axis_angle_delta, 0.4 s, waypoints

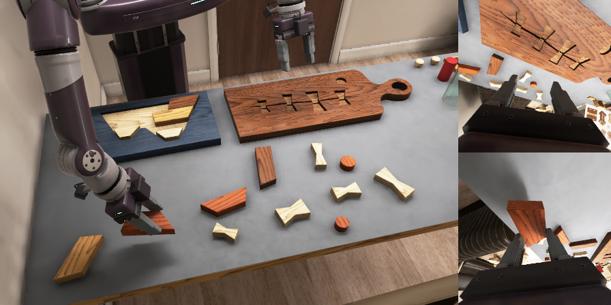R 564 -244 104, 20 39 -90, -90 44 0, 46. L 348 263 192, 40 -1 -92, 0 100 -1, 68. Base. Camera 1042 -313 828, -59 31 -75, 47 88 -1

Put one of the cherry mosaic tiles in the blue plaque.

right position: 0.0 0.1 0.0; rotation: -0.23 0.25 -0.94 0.5; gripper: 3.6
left position: 0.0 0.0 0.0
base: 0.6 4.3 -1.5
